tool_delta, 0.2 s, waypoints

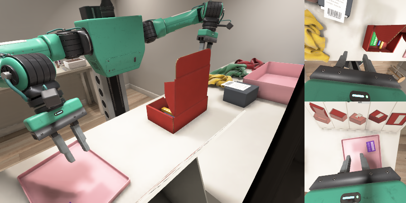R -209 269 281, 27 94 -19, -58 0 -81, 30. L 243 188 799, -19 97 -17, -73 -25 -64, 50. Base. Camera 1184, -4 46 89, 100 9 0

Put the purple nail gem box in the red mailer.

R499540521499500498500 L500500500 B500500500
